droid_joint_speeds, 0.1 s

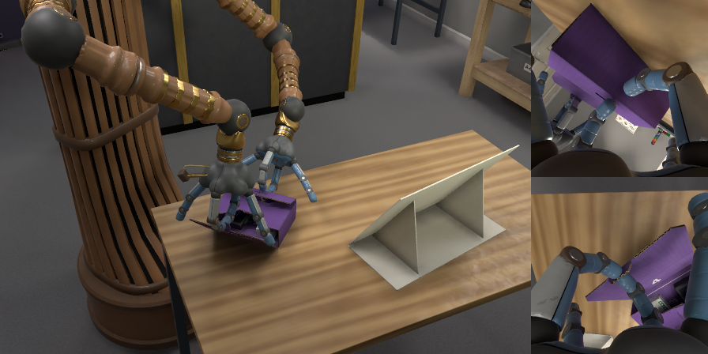R joints 38 100 -124 108 79 -69 -31, 643 -280 140, 6 -29 -96, -21 93 -29, 0, tips 0 -9 162, 120 0 175, 0 7 161, -125 0 173. L joints 64 48 -113 106 79 -35 -44, 585 -24 63, 20 -81 -55, -13 53 -84, 25, tips 0 22 163, 146 0 158, 0 -22 163, -146 0 157. Torso joints 402. Base. Camera 1301 -1022 1010, -47 66 -59, 82 58 0

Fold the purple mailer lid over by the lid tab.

[-0.42, 0.07, -0.09, 0.08, -0.14, -0.45, 0.52, 1.00, 0.000, 0.000, 0.000, -0.017, 0.000, 0.011, 0.000, 0.000, 0.000, 0.000, 0.000, 0.000, 0.00, 0.00, 0.00, 0.00, 0.00, 0.00, 0.00, 0.88, 0.000, 0.000, 0.000, 0.000, 0.000, 0.000, 0.000, 0.000, 0.000, 0.000, 0.000, 0.000, 0.000, 0.000, 0.000, 0.00]
